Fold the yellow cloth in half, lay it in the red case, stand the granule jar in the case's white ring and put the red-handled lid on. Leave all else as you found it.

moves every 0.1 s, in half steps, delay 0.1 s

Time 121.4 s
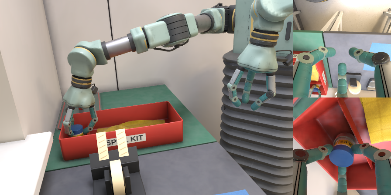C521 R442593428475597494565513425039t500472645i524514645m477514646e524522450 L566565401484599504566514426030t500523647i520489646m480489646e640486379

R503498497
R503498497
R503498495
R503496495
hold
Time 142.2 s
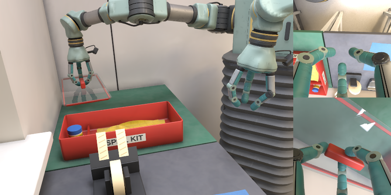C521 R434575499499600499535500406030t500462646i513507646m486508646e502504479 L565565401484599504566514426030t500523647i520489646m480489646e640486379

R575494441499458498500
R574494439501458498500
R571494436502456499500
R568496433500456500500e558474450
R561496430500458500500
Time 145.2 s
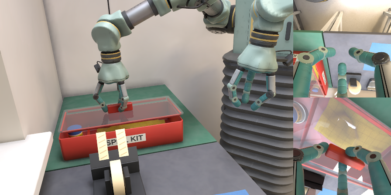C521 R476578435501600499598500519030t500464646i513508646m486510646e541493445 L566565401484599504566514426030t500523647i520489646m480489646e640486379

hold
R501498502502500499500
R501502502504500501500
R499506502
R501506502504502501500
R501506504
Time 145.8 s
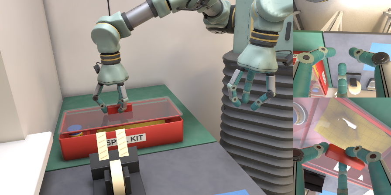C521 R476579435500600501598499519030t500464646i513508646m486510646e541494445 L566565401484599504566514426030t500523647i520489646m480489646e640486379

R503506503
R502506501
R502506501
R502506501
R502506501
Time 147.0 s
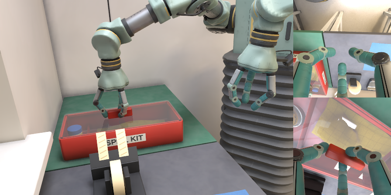C521 R475583435500600503598500518030t500464645i513508646m486510646e540497444 L566565401484599504566514426030t500523647i520489646m480489646e640486379

hold
hold
R501498502500500500500t500512497i481492490m518492491
Rt500502500i496498499m503498499
Rt500499500i501500500m499500500
Rt500497500i502501500m498501500
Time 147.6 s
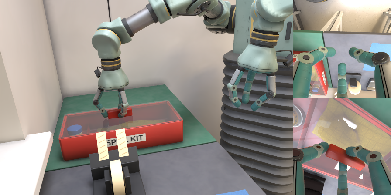C521 R475583435500600502598500518032t500463646i514509647m485510646e541497444 L566565400484599504566514426030t500523647i520489646m480489646e640486379

Rt500496499i502501499m498501499
Rt500494500i507504499m493504499
Rt500487501i523513499m477512500
Rt500491501i521512500m480510501
Rt500496501m486507501
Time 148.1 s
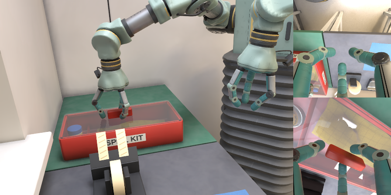C521 R475583435500600502598500518058t500453646i527516646m472517646e541497444 L566565401484599504566514426030t500523647i520489646m480489646e640486379

Rt500502500i506503500
R502490501t500505500
R502468501t500506500
R503442503
R503416503
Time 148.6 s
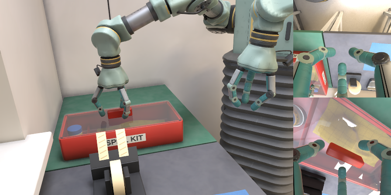C521 R475580435500600502598500518071t500455646i537521646m463521647e541496444 L566565400484599504566514426030t500523647i520489646m480489646e640486379

R503406503
R502412501
R502434501
R501464502
R501486502
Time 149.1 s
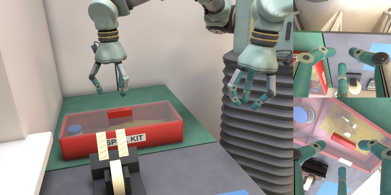C521 R476561435499600502598500518070t500457647i537521646m463521647e544486447 L566565401484599504566514426030t500523647i520489646m480489646e640486379

hold
hold
hold
hold
hold
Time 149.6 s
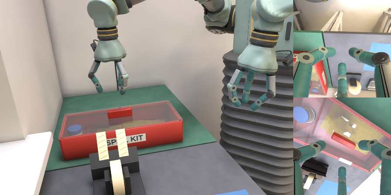C521 R476561435500600502598500518070t500457647i537521646m463521647e544485448 L566565401484599504566514426030t500523647i520489646m480489646e640486379

hold
hold
hold
hold
hold
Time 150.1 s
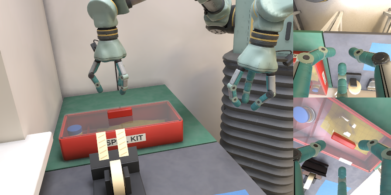C521 R476561435500600502598500518070t500457647i537521646m463521647e544485448 L566565401484599504566514426030t500523647i520489646m480489646e640486379

done
